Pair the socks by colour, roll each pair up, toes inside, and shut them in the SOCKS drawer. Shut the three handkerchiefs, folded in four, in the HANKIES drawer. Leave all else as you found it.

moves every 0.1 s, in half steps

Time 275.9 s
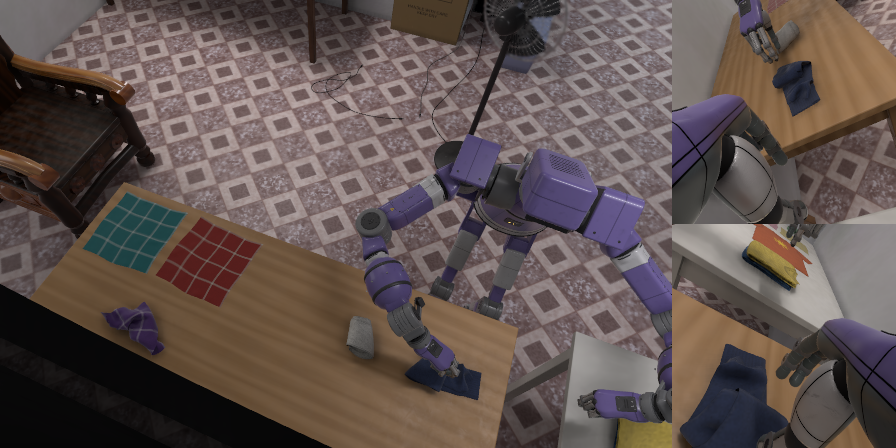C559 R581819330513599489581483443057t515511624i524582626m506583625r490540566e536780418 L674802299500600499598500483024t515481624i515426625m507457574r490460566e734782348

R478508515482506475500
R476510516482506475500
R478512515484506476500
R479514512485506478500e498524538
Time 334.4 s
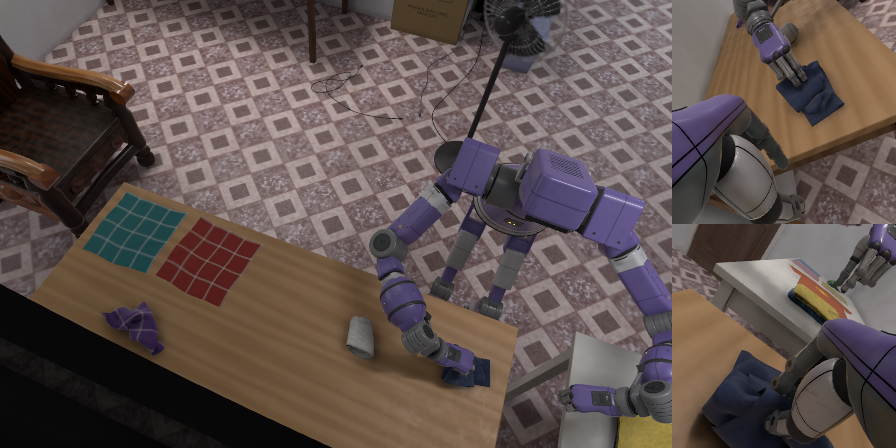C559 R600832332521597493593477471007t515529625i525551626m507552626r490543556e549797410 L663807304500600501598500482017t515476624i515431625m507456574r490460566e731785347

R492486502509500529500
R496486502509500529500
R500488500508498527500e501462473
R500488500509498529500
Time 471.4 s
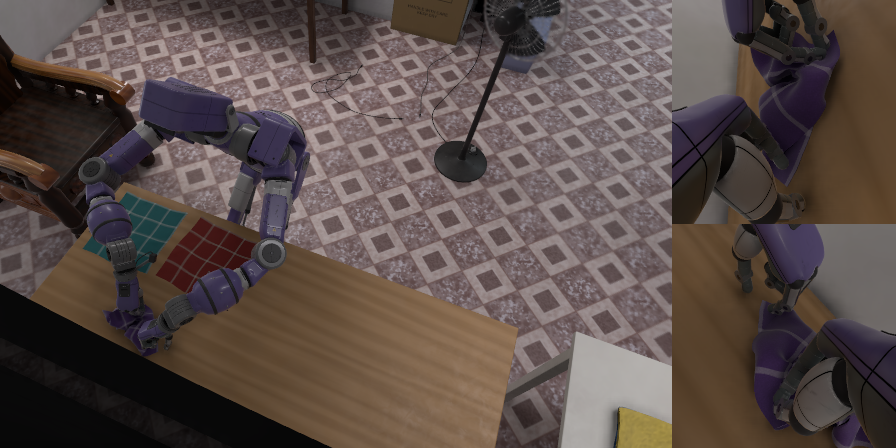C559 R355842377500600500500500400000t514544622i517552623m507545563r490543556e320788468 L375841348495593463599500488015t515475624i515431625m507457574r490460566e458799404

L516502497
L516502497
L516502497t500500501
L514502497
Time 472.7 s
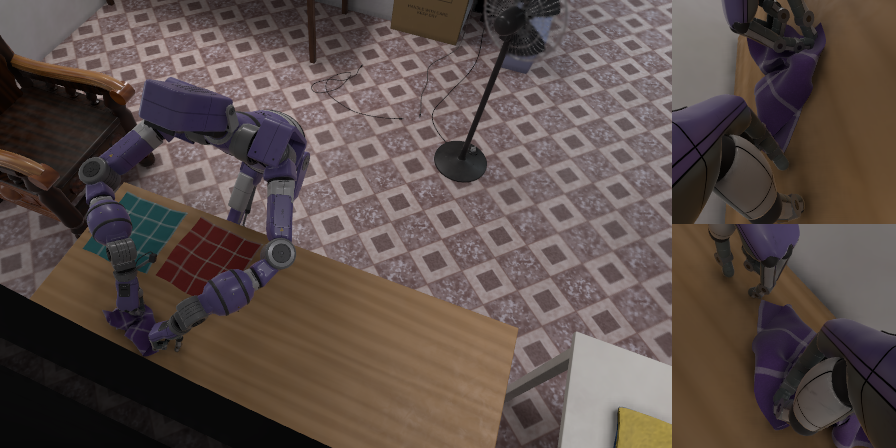C559 R355842377500600500500500400000t514544622i517552623m507545563r490543556e320788468 L383841347496593463599500488015t515475624i515432625m507457574r490460566e465800405

L499496498t501502501
L499488498i500499501
L499482498t501500500
L500486500t500498499
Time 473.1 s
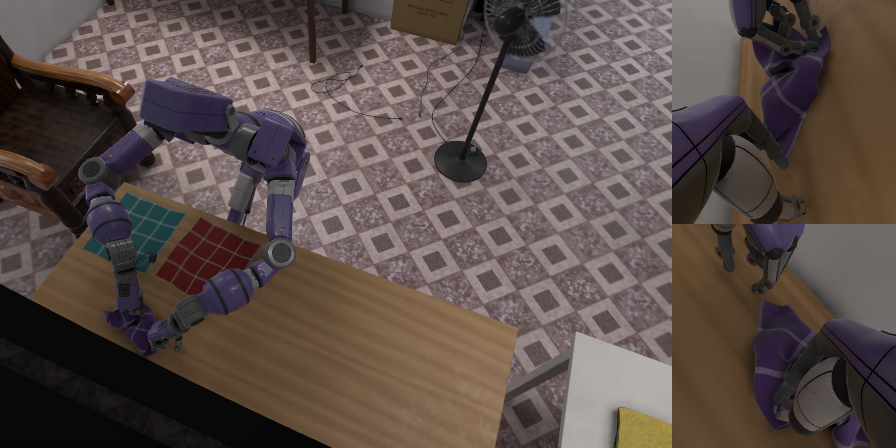C559 R355842377500600500500500400000t514544622i517552623m507545563r490543556e320788468 L383839346496593463599500488017t516476625i515431626m507457574r490460566e465799404

L498492501
hold
hold
hold
L499500498498506501500t500498500i500503499
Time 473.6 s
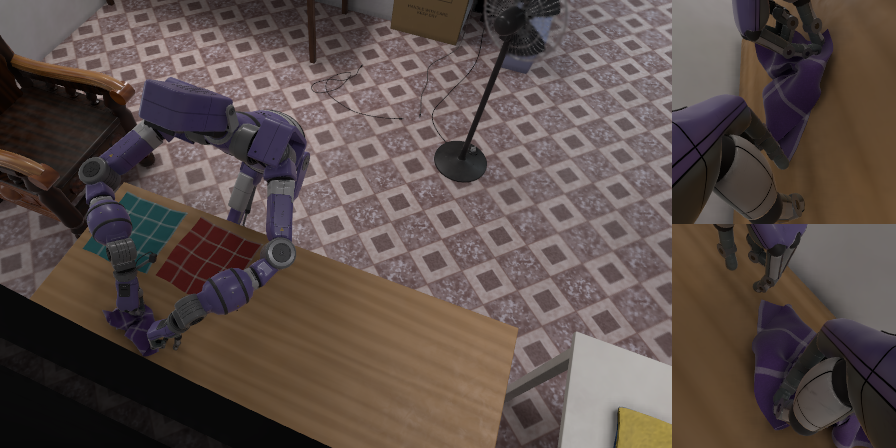C559 R355842377500600500500500400000t514544622i517552623m507545563r490543556e320788468 L383838347495593463599500488015t515475624i515431626m507457574r490460566e465799404

L497498499496510502500i501506499
L496498500493516504500t500496499i501507498m500500497r500500497
L494498501490522503500t500501500i499500500m500499500r499500500
L493498499488526503500t500497500i500502500m500500499r500500499
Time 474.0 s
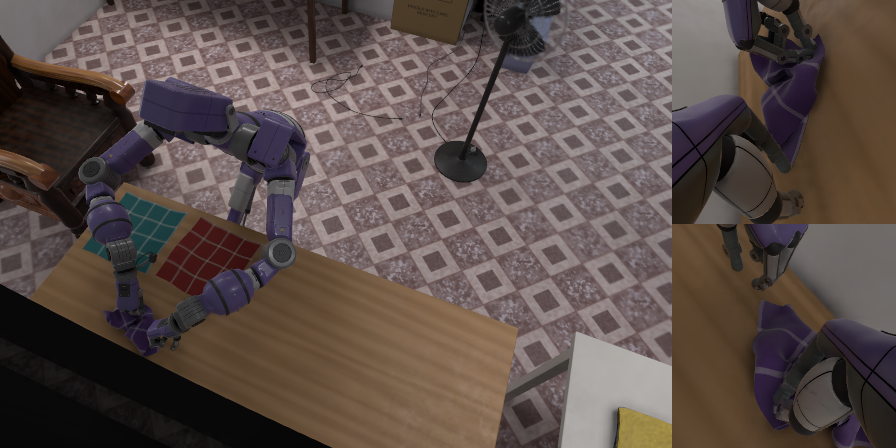C559 R355842377500600500500500400000t514544622i517552623m507545563r490543556e320788468 L382837346489591459597501476010t516472623i516437624m507457573r490460564e465799404

L491498500488528503500t499501501i499497501m500500502r500500502
L491500500488530503500t500499500i500502500m500500501r500500501
L491498500489530505500t500501500i500498500r500500501
L491500500489530505500i500499500
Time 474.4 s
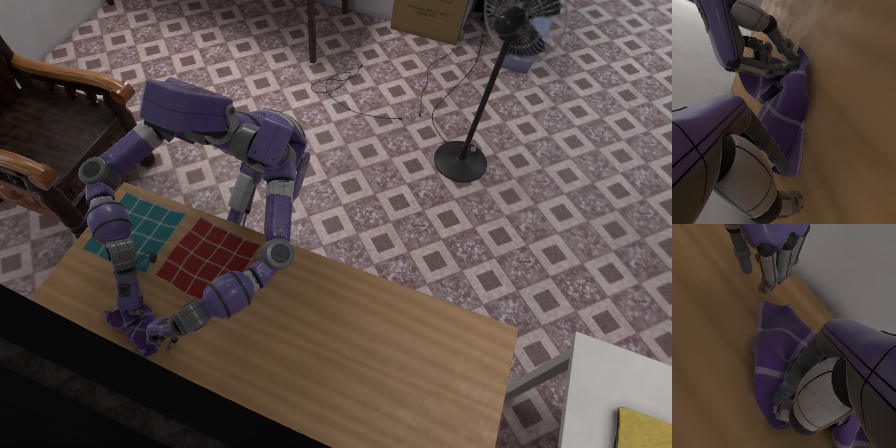C559 R355842377500600500500500400000t514544622i517552623m507545563r490543556e320788468 L379837346477586455589501455010t515472624i515436625m507457574r490460566e463800404

L491502500489530505500
L491502500492530506500
L489502501494530505500
L488502499494530505500
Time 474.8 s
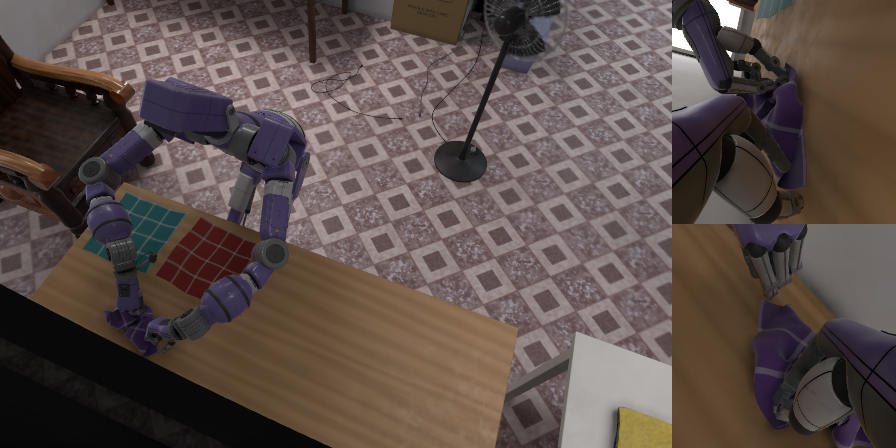C559 R355842377500600500500500400000t514544622i517552623m507545563r490543556e320788468 L377837347462582457576501436011t515472624i515435625m507457574r490460566e459800405

L488504499494530505500
L490504498494528505500
L491506500494526505500
L493506499495520504500
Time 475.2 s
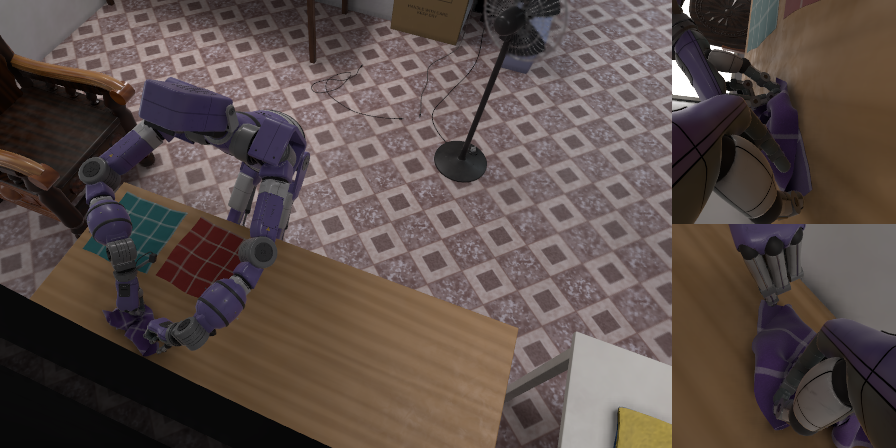C559 R355842377500600500500500400000t514544622i517552623m507545563r490543556e320788468 L374838347450578462561501420011t515472624i515435625m507457574r490460566e450796404

L495502498496512502500
L497500499498506501500
hold
L500502500
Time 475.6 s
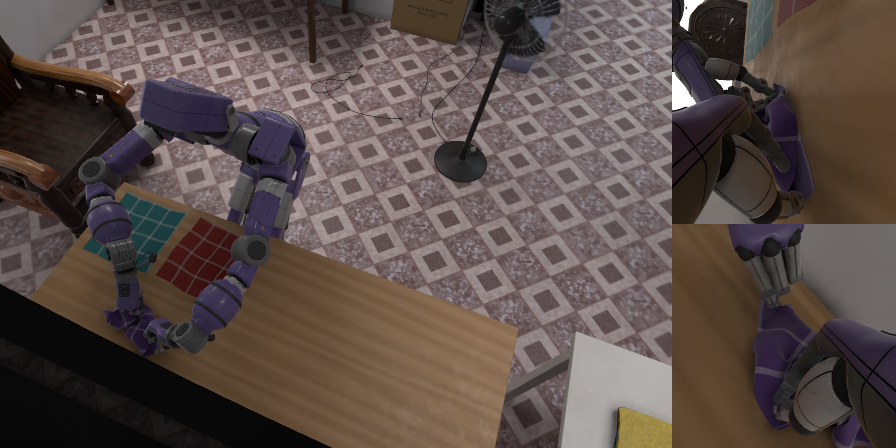C559 R355842377500600500500500400000t514544622i517552623m507545563r490543556e320788468 L373838347446576464556500417011t515472624i515435625m507457574r490460566e446794405

hold
hold
L498506501
L498510501
L496512502
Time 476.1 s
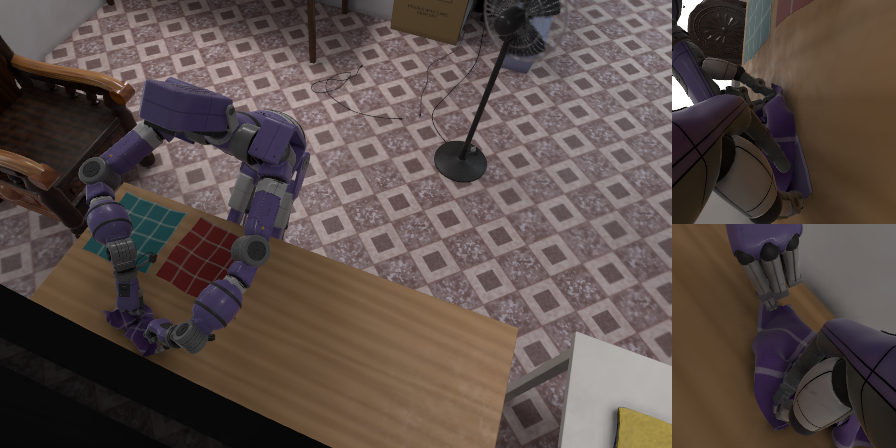C559 R355842377500600500500500400000t514544622i517552623m507545563r490543556e320788468 L373839347447577464556500417011t515472624i515435625m507457574r490460566e446794405

L499512503
L499514503
L498510501
L498506501
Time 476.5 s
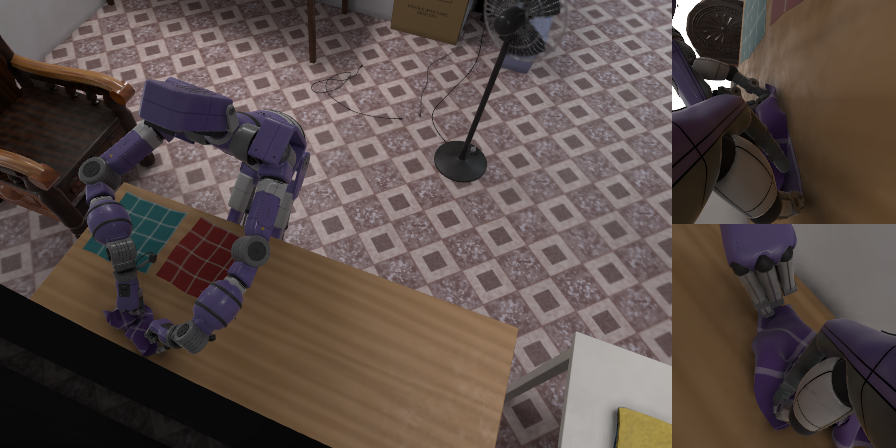C559 R355842377500600500500500400000t514544622i517552623m507545563r490543556e320788468 L373841348447577464556500417011t515472624i515435625m507457574r490460566e445796405

hold
hold
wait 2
L499502498
L499504498
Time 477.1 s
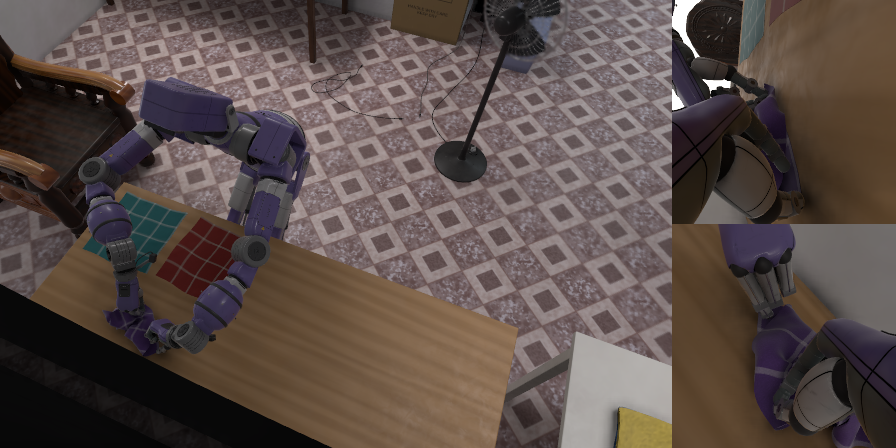C559 R355842377500600500500500400000t514544622i517552623m507545563r490543556e320788468 L373842348447577464556500417011t515472624i515435625m507457574r490460566e445796405

L498504501
L498504501
L500506500
hold
Lt500500501
hold
Li500499501
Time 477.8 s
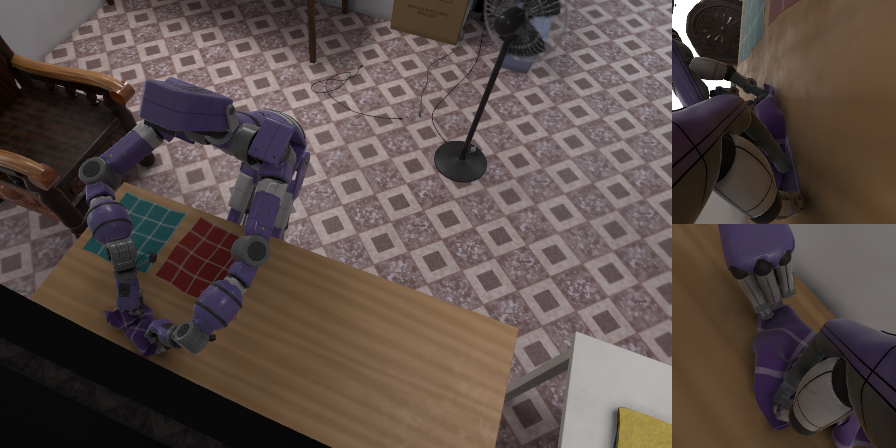C559 R355842377500600500500500400000t514544622i517552623m507545563r490543556e320788468 L373842348446576464556500417011t514472625i515435626m507457574r490460566e445796405

Lt501500500
Lt501496500i500501500
Lt501494500i501506500
L496504502t501494500
L497506504499500498500t501494500i501506500
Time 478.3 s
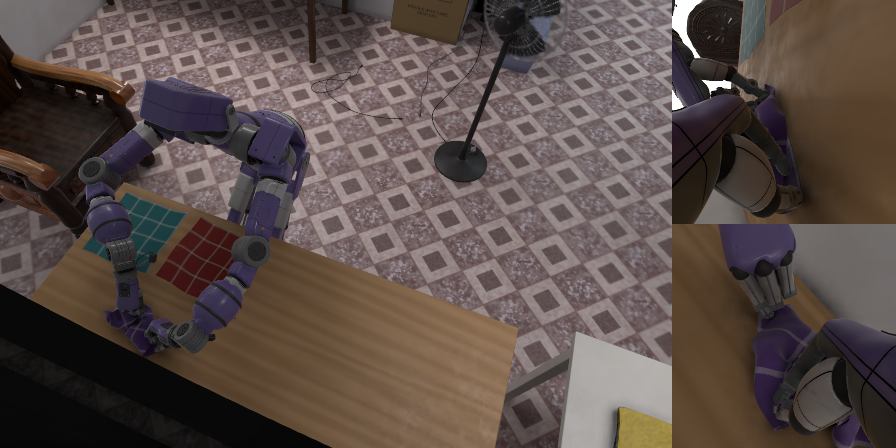C559 R355842377500600500500500400000t514544622i517552623m507545563r490543556e320788468 L372842349446576464556500417004t515467625i516439626m507457574r490460566e446796405

L499506503t500494500i500507500
L499506503t500494500i501507500
L496506502t500494499i501508499
L496506502t500494499i501509498
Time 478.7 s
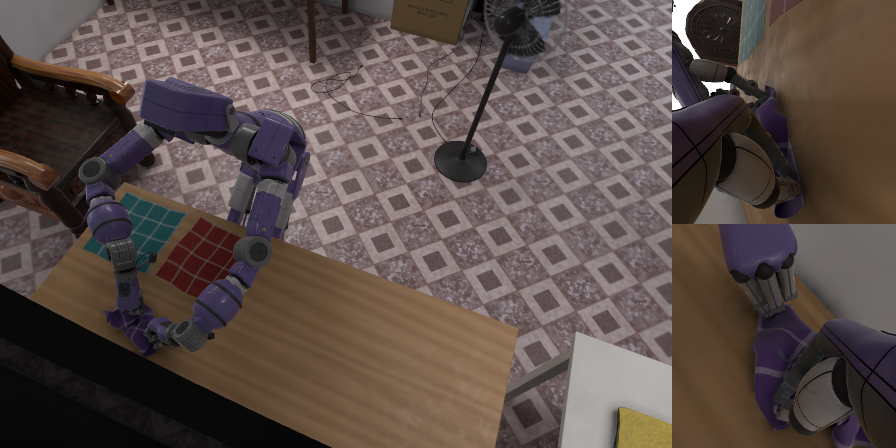C559 R355842377500600500500500400000t514544622i517552623m507545563r490543556e320788468 L372842349446576464556500417000t515460624i516444626m507457574r490460566e447797405

L498506501t500494500i501509498
L500506500
Lt500495500i501507498
Lt501493497i502509497
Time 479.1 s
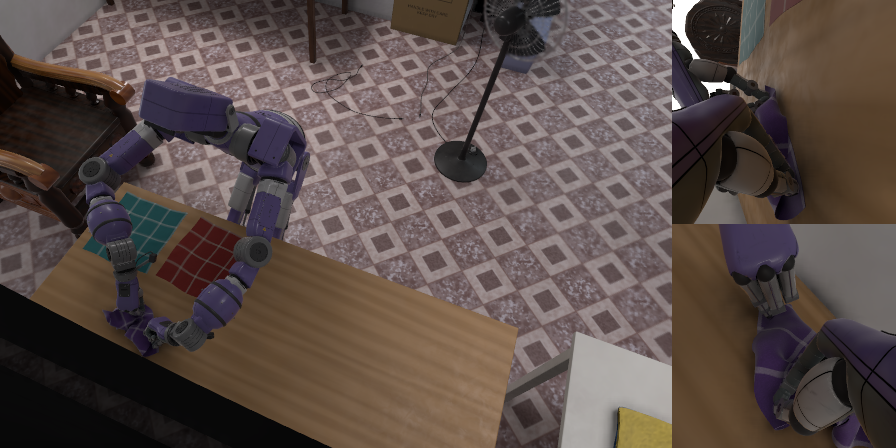C559 R355842377500600500500500400000t514544622i517552623m507545563r490543556e320788468 L371842350446576464556500417000t515458626i516447626m507456574r490460566e447798406

Lt502481493i504520492m500500498r500500498
Lt503471487i506530485m500500497r500500497
Lt504469486i507532483m500500497r500500497
Lm500500497r500500497
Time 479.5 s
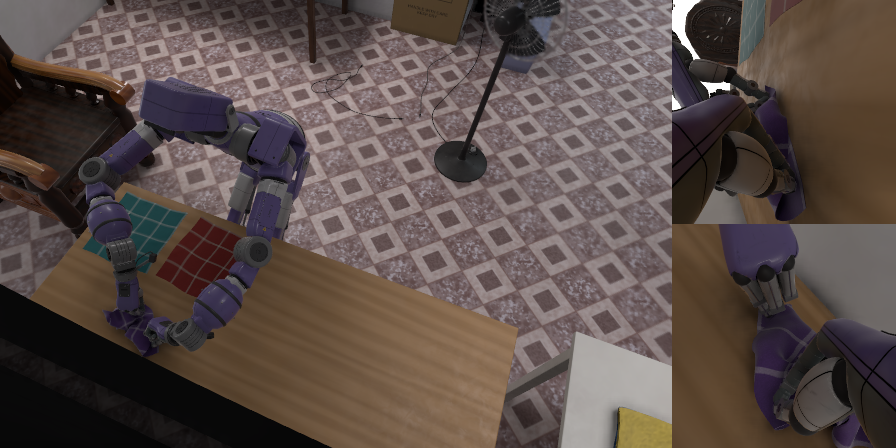C559 R355842377500600500500500400000t514544622i517552623m507545563r490543556e320788468 L371842350446576464556500417000t513455625i516447626m507456571r490460563e447798406

Lm500500497r500500497
Lm500500497r500500497
Lm500500497r500499497
Lm500500497r500499497
Lm500500497r500499497
Lm500500497r500499498
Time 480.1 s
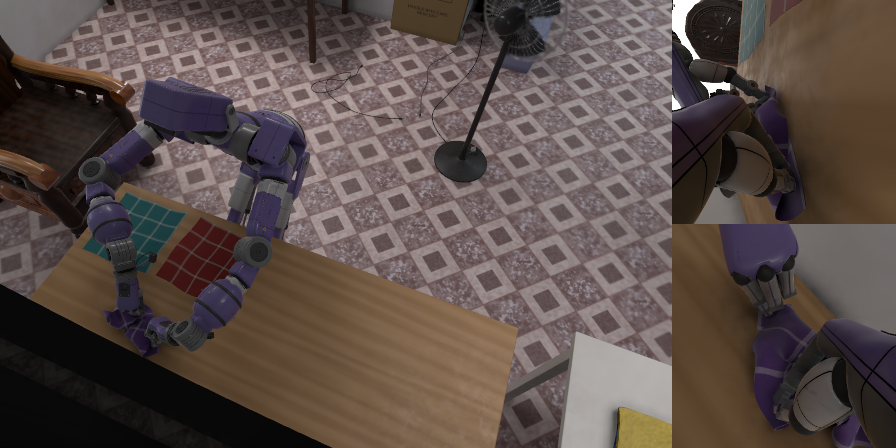C559 R355842377500600500500500400000t514544622i517552623m507545563r490543556e320788468 L371842350446576464556500417000t513455625i516447626m507456565r490459557e447798406

Lm500500497
Lm500499498r500499499
Lr500499499
Lm500499499
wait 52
R496498502
R495490503
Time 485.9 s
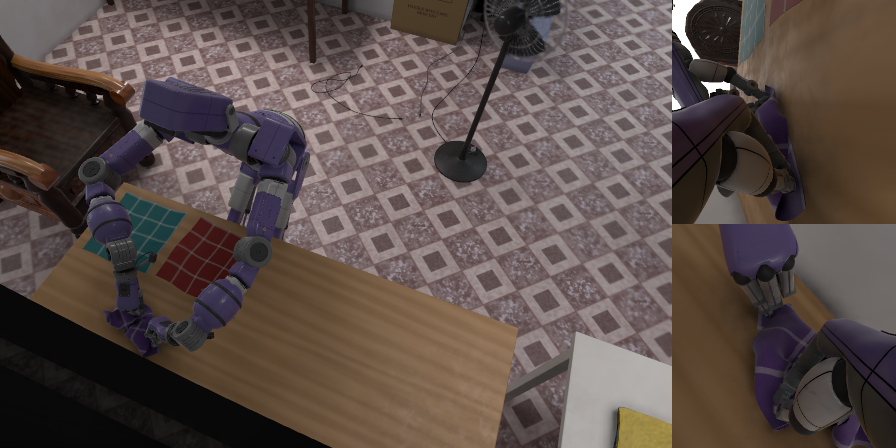C559 R355842378500600501500501400000t513544622i517552623m507545563r490543556e320788468 L371842350446576464556500417000t513455625i516447626m507455563r490457556e447798406

R495476504
R495466507
R493462508
R492470506t502498502i499502502m500499512r500497510
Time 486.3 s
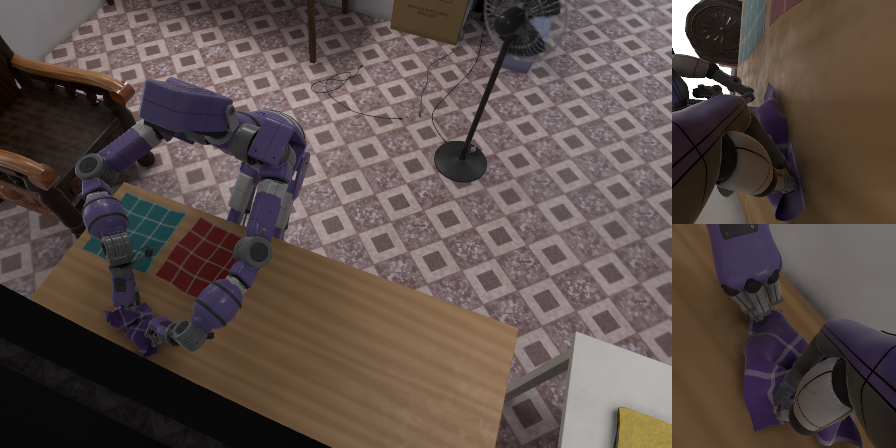C559 R353835379500600500499500400000t513544622i517552623m507545563r490543556e318785470 L371842350446576464556500417000t513455625i516447626m507455563r490457556e447798406

R498486501
Rt501500502i499500502
Rt501501501i500496500
Rt502507498i502491497m499500500 L500500500500500500500
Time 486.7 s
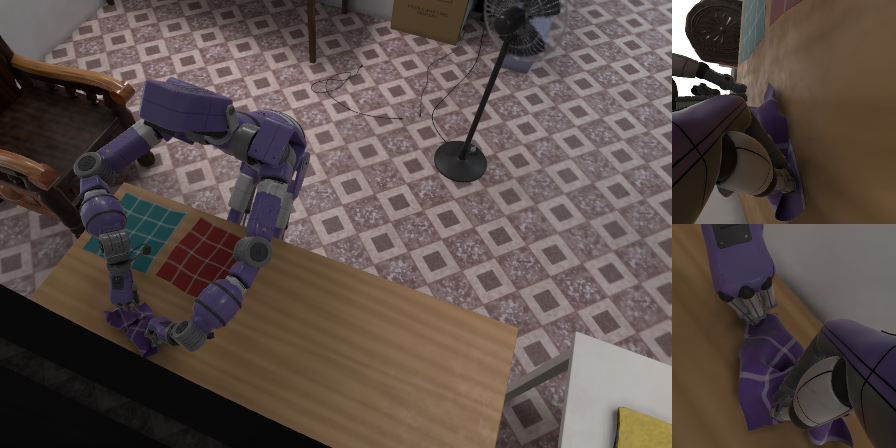C559 R353833379500600501500501400000t514542625i516554626m507544574r490540566e318785470 L371842350446576464556500417000t513455625i516447626m507455563r490457556e447798406

Rt503519492i504480491m500500497r500500498
Rt504529486i506472485r500500497
Rm500500497r500500497
Ri506474486m500500497r500500497
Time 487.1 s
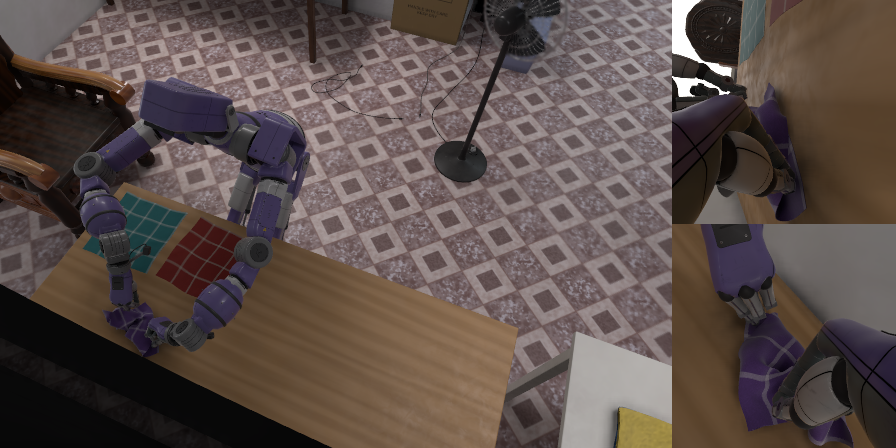C559 R353833379500600501500501400000t513544624i517552625m506544571r490540563e318785470 L371842350446576464556500417000t513455625i516448626m507455563r490457556e447798406

Rt505524487i506476487m500500497r500500497
Rt504516492i503484493m500500497r500500497
Rt503506496i502494497m500500497r500501497
Rt502501499i501500500m500500497r500501497
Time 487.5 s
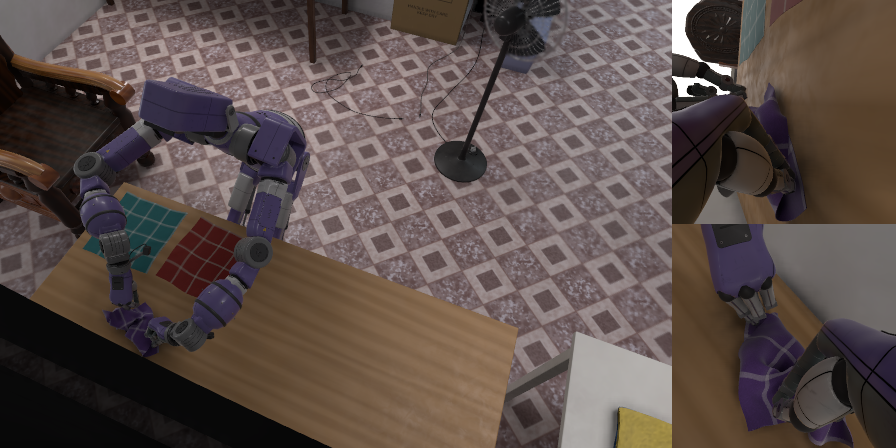C559 R353833379500600501500501400000t513543623i517552625m506544567r490540559e318785470 L371842350446576464556500417000t513455625i516448626m507455563r490457556e447798406

Rt501501499i501500500m500500497r500501498
Rm500500499r500501500
Rm500500501r500501501
Rm500500502r500500502
Rm500500502
Ri500498499
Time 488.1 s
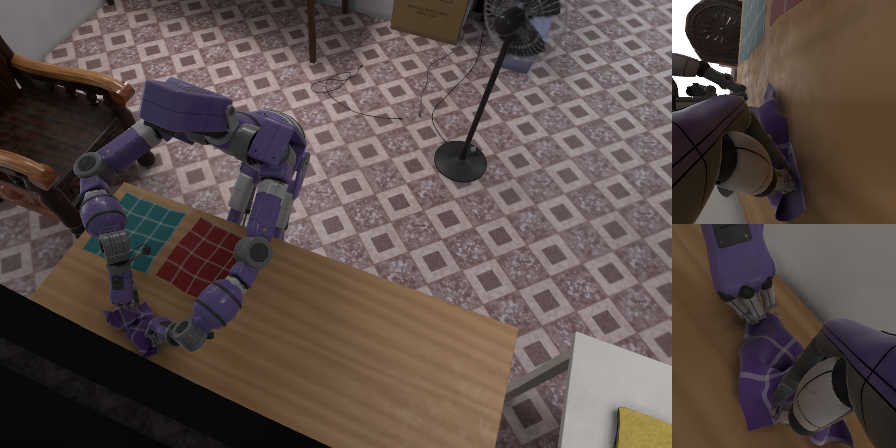C559 R353833379500600501500501400000t514542623i518554626m506544567r490541560e318785470 L371842350446576464556500417000t513455625i516448626m507455563r490457556e447798406

Rm500500501r500500501
Ri500498499
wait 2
Rt501498501i500500501m500500507r500499506
hold
Rm500500505
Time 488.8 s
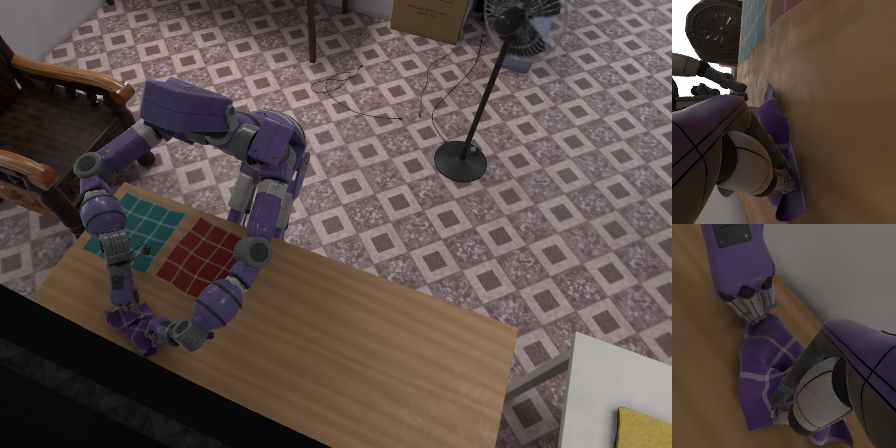C559 R353833379500600501500501400000t514540624i518554626m506544574r490540566e318785470 L371842350446576464556500417000t513455625i516448626m507455563r490457556e447798406

Rt500501500i499499500
Ri499498499
Rt500500501
Rt502508497i502488496m500500498r500500499
Rt503518492i504479491m500500497r500500497
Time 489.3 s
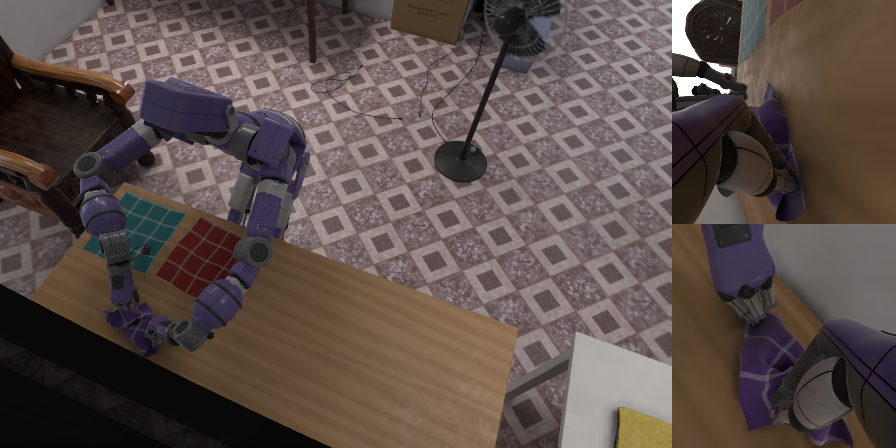C559 R353833379500600501500501400000t514541624i517551625m506544573r490540566e318785470 L371842350446576464556500417000t513455625i516448626m507455563r490457556e447798406

Rt503519491i504479490m500500497
Rt501509496i502489496m500500497r500500497
Rt501500499i501499499m500500497r500500497
Ri501499499m500500497r500500497
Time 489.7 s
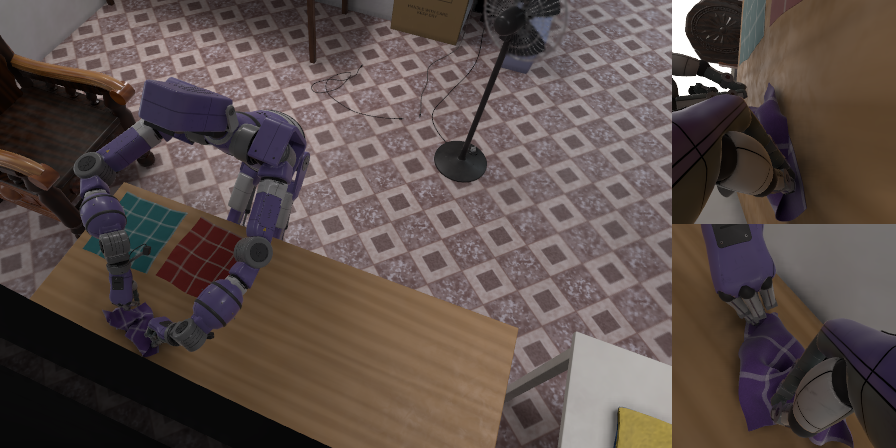C559 R353833379500600501500501400000t514539623i518550625m506544569r490540561e318785470 L371842350446576464556500417000t513455625i516448626m507455563r490457556e447798406

Ri500499499m500500497r500500497
Rr500501498
Ri500498500r500501500
hold
Rm500500501
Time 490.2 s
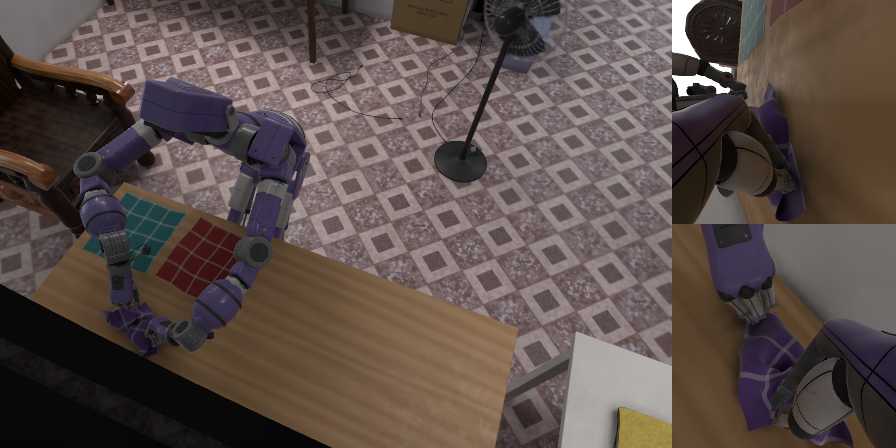C559 R353833379500600501500501400000t514539623i518551626m506544567r490541560e318785470 L371842350446576464556500417000t513455625i516448626m507455563r490457556e447798406

hold
hold
hold
Ri500497499
hold
hold
hold
hold
Rt501503500
hold
hold
hold
hold
hold
hold
hold
hold
hold
hold
hold
hold
hold
hold
hold
hold
hold
hold
hold
hold
hold
hold
hold
hold
hold
hold
hold
hold
hold
hold
Rt501502499
hold
hold
hold
hold
hold
hold
hold
hold
Rt501503499
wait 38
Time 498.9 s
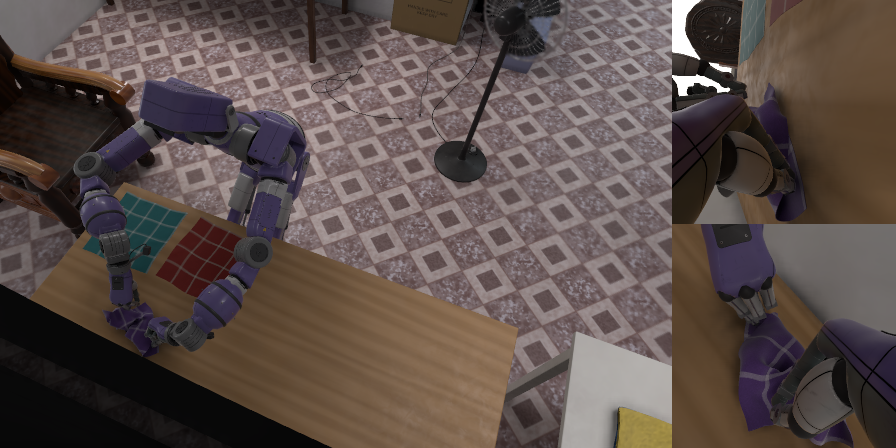C559 R353833379500600501500501400000t514539623i517550625m506544568r490541560e318785470 L371842350446576464556500417000t513455625i516448626m507455563r490457556e447798406

R491492500500504500500 L502492499501496497500i506531484
R481484498500508500500t501498500i500503500m500500502r500499502 L503480501505490496500t505483493i504520491m500500502r500501502
R472476498500514500500t501490501i499512501m500500504r500499504 L507468505505484493500t503507499i500494500m500503505r500501505
R465474497500518500500t501486501i498518501m500500506r500499505 L510462506507480492500t502521500i498479500m500501507r500502509
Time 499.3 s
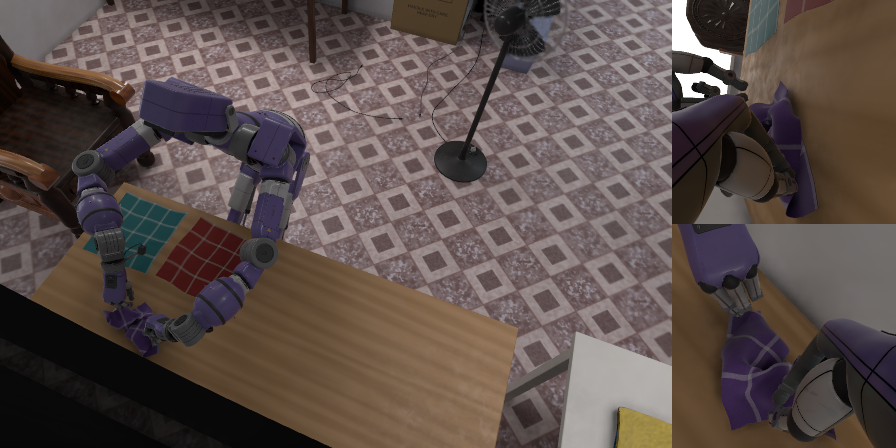C559 R349829379500600501492501400002t515533624i517558626m506544571r490540563e317783471 L373837350453580462563500422000t514459624i516445626m507456567r490458559e451798405

R462478496498520501500i498515500r500500504 L515462508510478493500t501523500i498476500m500502508r500502508
R462484494498520501500 L518462509513476494500t500519500i499484500m500502504r500501505
R462492494500516500500r500500501 L522464509516476497500m500500503
R465498493500514500500 L526466507519478502500m500499502
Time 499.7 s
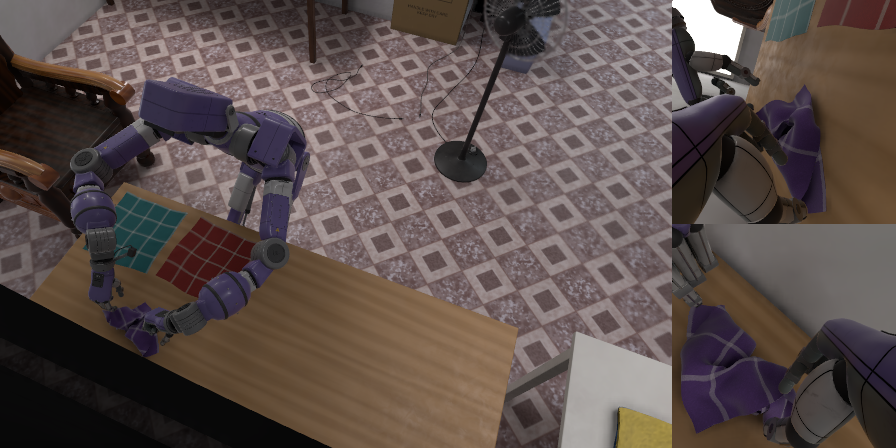C559 R340827378500600500478500402016t515525624i515569626m506544574r490540566e316782471 L377829352463585463576505435024t515480624i515425626m507457573r490460566e460798404

R468500493500514500500 L532470507520478504500
R470500493500512500500 L535472507520478504500t500501500
R472500494500512500500 L539474507521478503500
R474502493501512502500 L543474506521478503500
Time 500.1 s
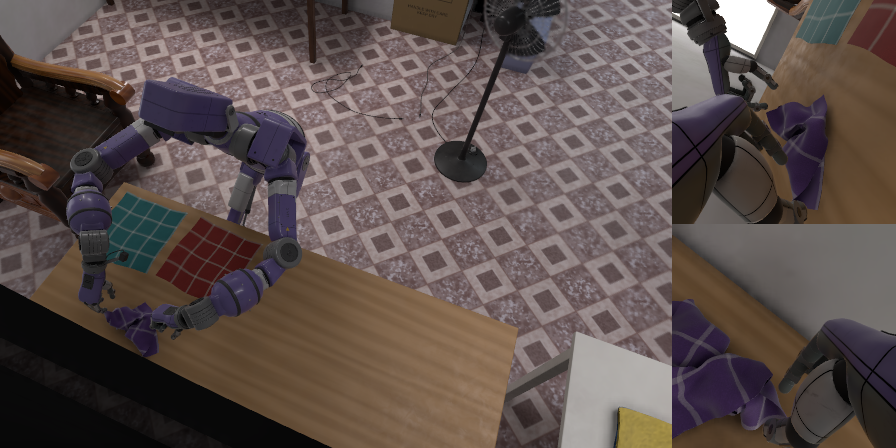C559 R334827376501600500469500405017t515525624i515569626m506544574r490540566e316782471 L386823354467590470586516451025t515481624i515425626m507457574r490460566e469799404

R474502493501512502500 L547478506520478504500e551496504
R477502494500512500500 L548484508520480504500e555496507
R481502494498512501500 L551486508519480502500
R488502493498510501500 L546490507516482501500
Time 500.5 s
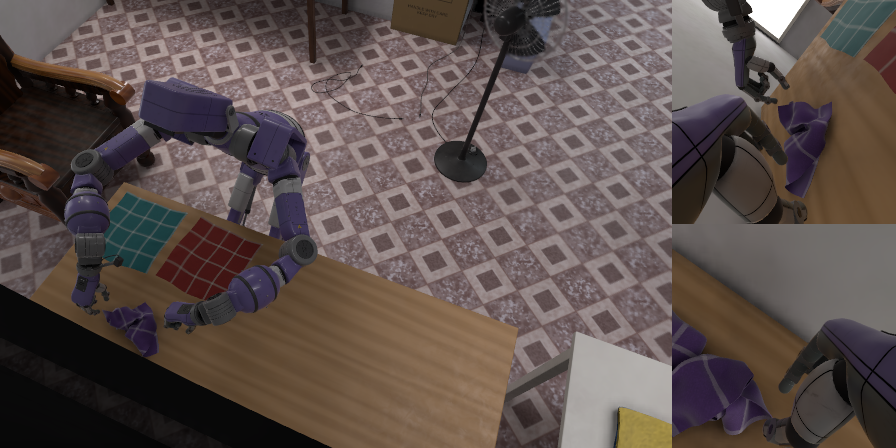C559 R329827375500600500461500408017t515525624i515569626m506544574r490540566e317782470 L396819356469592478592523468025t515481624i515425626m507457574r490460566e481798406

R490502494500508500500 L538494504512486503500
R494504496500506500500 L526498503510492502500
L514500502
L504500500502498499500
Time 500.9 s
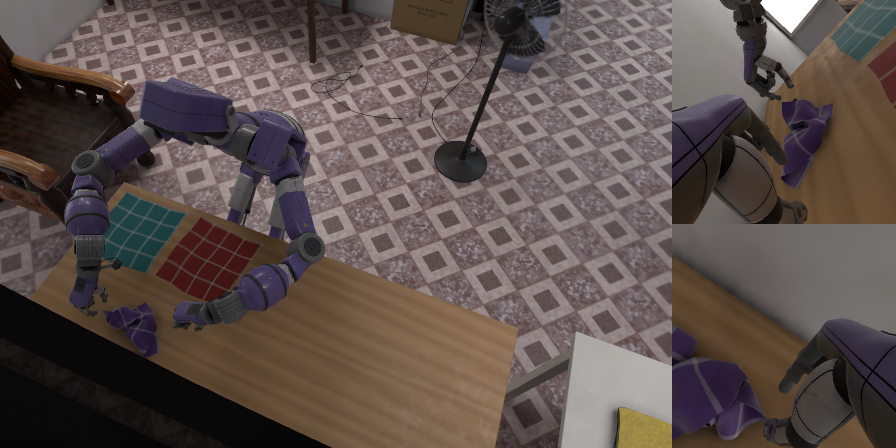C559 R328828374500600500457500410017t515525624i515569626m506544574r490540566e318782469 L401819357469593482593526474025t515481624i515425626m507457574r490460566e486798407

L500500500
hold
hold
R500508500e500496500
R497516499
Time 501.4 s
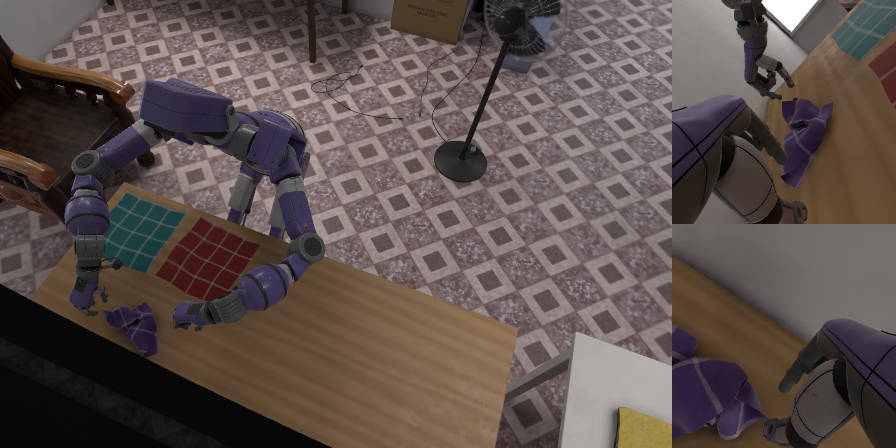C559 R328828374500600500457500410017t515525624i515569626m506544574r490540566e318781469 L401818357470593482593525475025t515481624i515425626m507457574r490460566e486798407

R496526497
R496534497
R496536497
R497536499
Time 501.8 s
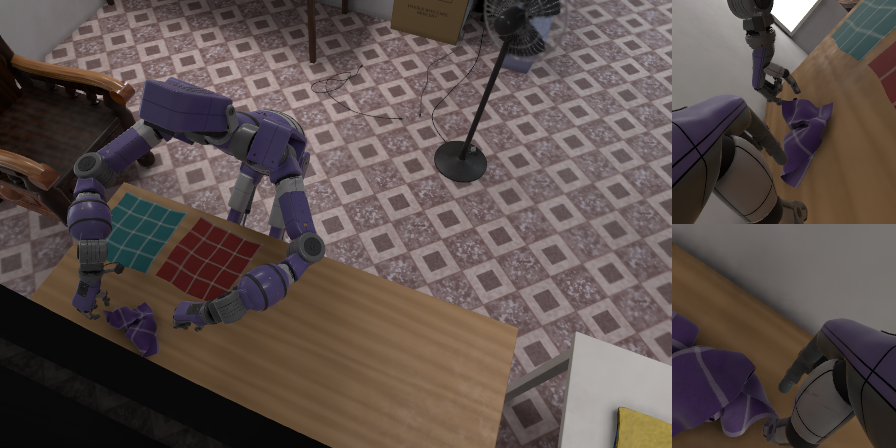C559 R327835373500600500457500410017t515525624i515569626m506544574r490540566e318785469 L401819357470593482593525475025t515481624i515425626m507457574r490460566e486798408

R497528499
R499520498
R499512498
R500504500
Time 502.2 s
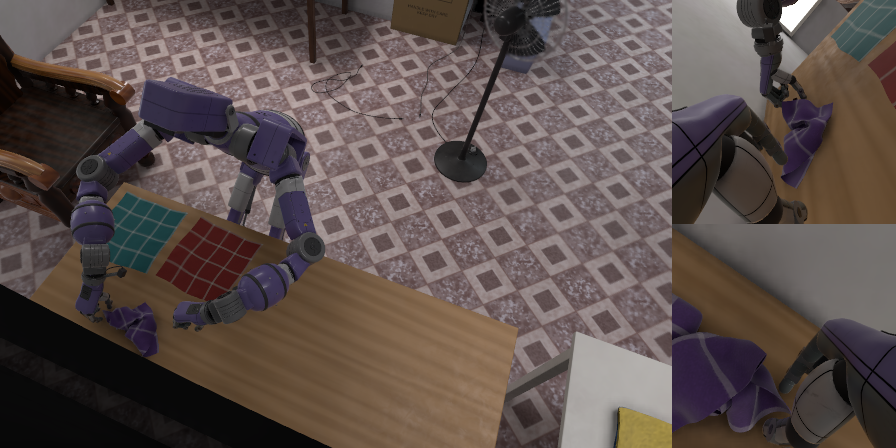C559 R327840373500600500457500410017t515525624i515569626m506544574r490540566e319787469 L401818357470593482593525475025t515481624i515425626m507457574r490460566e486798407

hold
hold
Rt500503500i500498500
Rt500505500i500496500
Rt500505500i500496500
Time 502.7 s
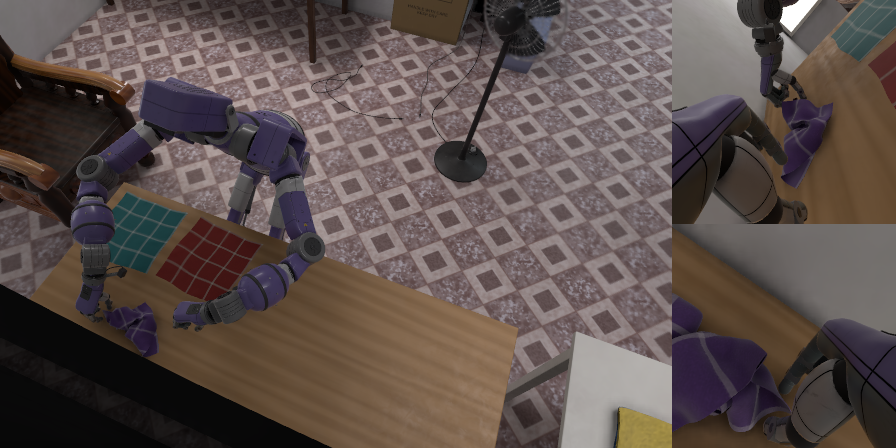C559 R327840373500600500457500410013t515527624i515567626m506544574r490540566e319787469 L401818357469593482593525475025t515481624i515425626m507457574r490460566e486798408

Rt500504500i500495500
Rt500503500i500495500
Rt500503500i500495500
Rt500504500i500495500
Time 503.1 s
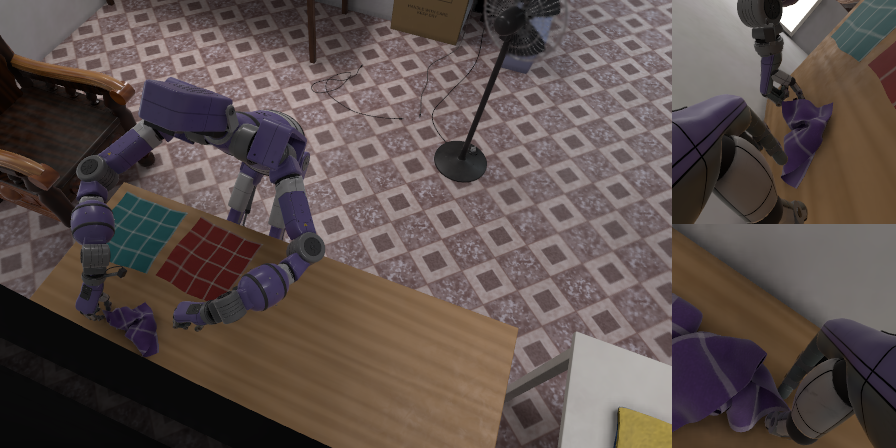C559 R327840373500600500457500410006t515532624i516561626m506544574r490540566e319787469 L401818357469593482593525475025t515481624i515425626m507457574r490460566e486798407

Rt500504500i501495500
Rt500504500i501495500
Rt500504500i501495500
Rt499504500i500495500
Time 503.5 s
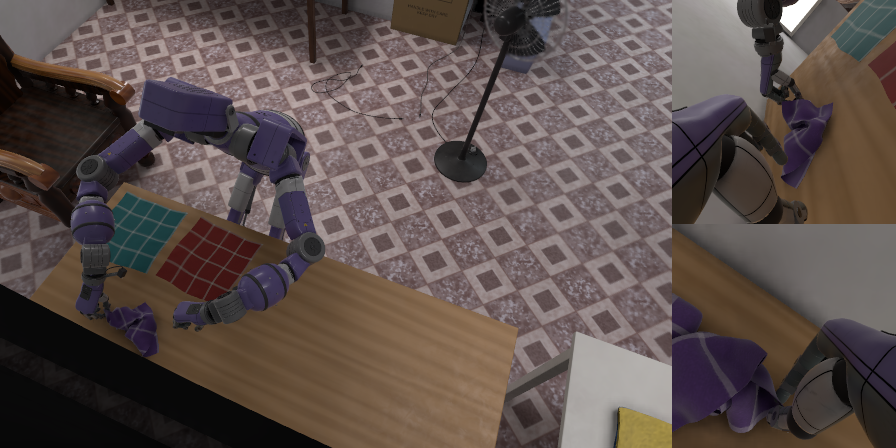C559 R327840373500600500457500410000t515537624i516555626m506544574r490540566e319787469 L401818357469593482593525475025t515481624i515425626m507457574r490460566e486798407

Rt500504500i501494499
Rt500504500i501494498
Rt500505500i501494498
Rt500507500
